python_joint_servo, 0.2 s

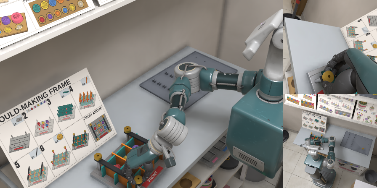R joints 80 -14 -90 107 46 -85 76, 299 304 91, 0 0 -100, 70 71 0, 18, tips 14 31 124, 23 64 125, 5 64 125, -10 42 56, -22 42 51. Torso joints 668. Base. Camera -220 868 1034, 53 -59 -61, -75 -66 -1
arm.servo_j([1.405, -0.241, -1.577, 1.876, 0.802, -1.489, 1.322])
arm.gripper.move(0.018)
arm.move_thumb(0.014, 0.031, 0.124)
arm.move_index(0.023, 0.064, 0.125)
arm.move_middle(0.005, 0.064, 0.125)
arm.move_ring(-0.010, 0.042, 0.056)
arm.move_little(-0.022, 0.042, 0.051)
torso.move(0.668)
base.move(0.000, 0.000, 0.000)

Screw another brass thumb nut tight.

arm.servo_j([1.391, -0.320, -1.577, 1.834, 0.770, -1.672, 1.534])
arm.gripper.move(0.004)
arm.move_thumb(0.017, 0.047, 0.118)
arm.move_index(0.022, 0.055, 0.123)
arm.move_middle(0.005, 0.056, 0.122)
arm.move_ring(-0.011, 0.042, 0.056)
